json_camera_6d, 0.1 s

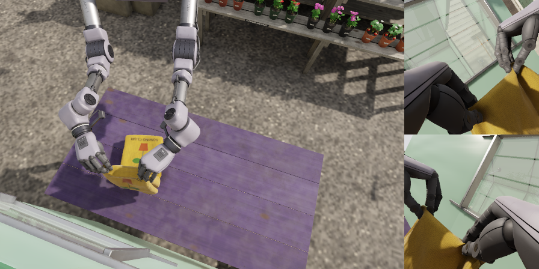R -330 114 894, 39 76 52, 27 44 -86, 0, tips 14 38 125, 21 51 126, 5 53 127, -11 48 122, -28 48 109. L -209 138 892, -46 68 56, 54 -29 79, 2, tips 16 -34 124, 21 -51 126, 5 -50 127, -11 -47 122, -28 -48 110. Base. Camera 1138, 1 -41 -91
{"right": {"position": [-0.330, 0.114, 0.894], "rotation": [0.881, -0.472, 0.029, 0.267, 0.445, -0.855], "gripper": 0.000, "thumb": [0.014, 0.038, 0.125], "index": [0.021, 0.051, 0.126], "middle": [0.005, 0.053, 0.127], "ring": [-0.011, 0.048, 0.122], "little": [-0.028, 0.048, 0.109]}, "left": {"position": [-0.209, 0.138, 0.892], "rotation": [-0.703, -0.671, 0.235, 0.539, -0.288, 0.791], "gripper": 0.002, "thumb": [0.016, -0.034, 0.124], "index": [0.021, -0.051, 0.126], "middle": [0.005, -0.050, 0.127], "ring": [-0.011, -0.047, 0.122], "little": [-0.028, -0.048, 0.110]}, "base": [0.000, 0.000, 0.000]}

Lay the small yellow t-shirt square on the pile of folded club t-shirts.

{"right": {"position": [-0.331, 0.120, 0.899], "rotation": [0.874, -0.484, 0.045, 0.283, 0.431, -0.857], "gripper": 0.000, "thumb": [0.022, 0.081, 0.101], "index": [0.019, 0.028, 0.114], "middle": [0.005, 0.038, 0.119], "ring": [-0.011, 0.047, 0.122], "little": [-0.029, 0.049, 0.109]}, "left": {"position": [-0.209, 0.140, 0.898], "rotation": [-0.721, -0.653, 0.232, 0.521, -0.291, 0.802], "gripper": 0.000, "thumb": [0.021, -0.073, 0.103], "index": [0.019, -0.025, 0.113], "middle": [0.005, -0.036, 0.119], "ring": [-0.010, -0.047, 0.121], "little": [-0.029, -0.048, 0.110]}, "base": [0.000, 0.000, 0.000]}
